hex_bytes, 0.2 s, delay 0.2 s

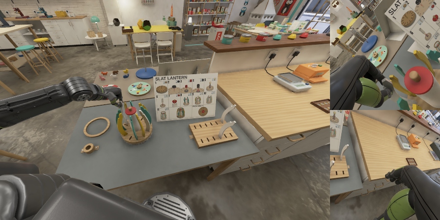R 422 212 133, 1 100 1, 53 -1 85, 96, tips 15 -12 123, 21 106 124, 4 106 125, -13 107 122, -28 104 102. L -237 394 427, 3 99 14, -29 14 -95, 0, tips 15 -38 124, 16 -53 126, 6 -45 62, -10 -43 56, -22 -42 51. Base. Head 17 46. Camera 1409, 0 72 70, 100 0 0

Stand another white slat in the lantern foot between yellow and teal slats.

8008008008008008000008008008008008008008008008008008008008008008007F38298157FD7FD7E4FFF800800800800800800800800800800800800800800800800800800800800
